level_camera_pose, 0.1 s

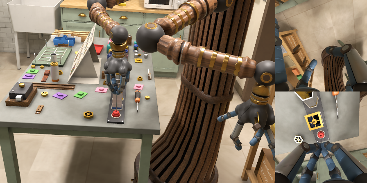R -55 709 1308, 0 100 0, 50 0 -86, 2, tips 0 -11 179, 11 0 180, 0 11 180, -11 0 180. L 437 664 876, 0 100 0, -89 0 -45, 45, tips 0 33 179, 145 0 158, 0 -32 179, -146 0 158. Base. Camera 872, 3 48 88, 100 -6 0
R486677577500600500550500414002t500500500i500500500m500500500r500500500 L609666469500600500411500455045t500500500i500500500m500500500r500500500 B500500500

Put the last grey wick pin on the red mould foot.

R486672577500600500550500414005t500498499i501500499m500501499r499500499 Li499500501
